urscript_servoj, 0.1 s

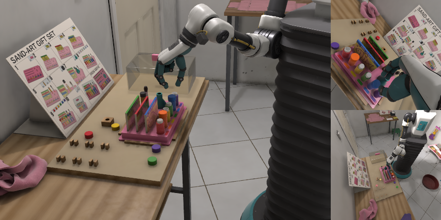R joints 16 -2 103 -24 -89 34, 489 -288 979, 0 0 -100, 77 -64 0, 22, tips 15 28 124, 23 65 125, 6 65 125, -10 40 66, -22 39 60. Torso joints 452. Base. Camera 1328 567 1541, -60 -64 -48, -71 70 -5
servoj([0.2803, -0.0280, 1.7934, -0.4264, -1.5490, 0.5904])
rq_move(197)
set_thumb([0.015, 0.028, 0.124])
set_index([0.023, 0.065, 0.125])
set_middle([0.006, 0.065, 0.125])
set_ring([-0.010, 0.040, 0.066])
set_little([-0.022, 0.039, 0.060])
set_torso([0.452])
set_base([0.000, 0.000, 0.0000])

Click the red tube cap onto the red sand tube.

servoj([0.2808, -0.0299, 1.7922, -0.4290, -1.5482, 0.5902])
rq_move(196)
set_middle([0.006, 0.066, 0.125])
set_little([-0.021, 0.040, 0.060])
set_base([0.001, 0.002, -0.0026])
